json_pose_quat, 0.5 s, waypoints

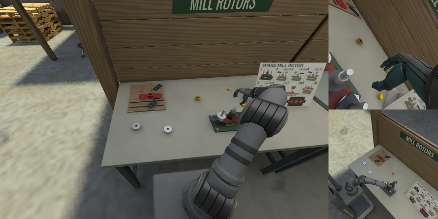R 515 -346 143, 18 -7 -98, 97 20 17, 45, tips 12 11 105, 18 68 106, 4 68 105. Base. Head -6 49. Camera 17 150 670, 66 -6 -75, -10 -100 0
{"arm": {"position": [0.515, -0.346, 0.143], "rotation": [0.094, 0.631, 0.769, 0.031], "gripper": 0.045, "thumb": [0.012, 0.011, 0.105], "index": [0.018, 0.068, 0.106], "middle": [0.004, 0.068, 0.105]}, "base": [0.000, 0.000, 0.000], "head": [-0.098, 0.850]}

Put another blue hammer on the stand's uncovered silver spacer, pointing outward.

{"arm": {"position": [0.605, -0.327, 0.143], "rotation": [0.321, 0.561, 0.762, -0.046]}, "head": [-0.101, 0.849]}
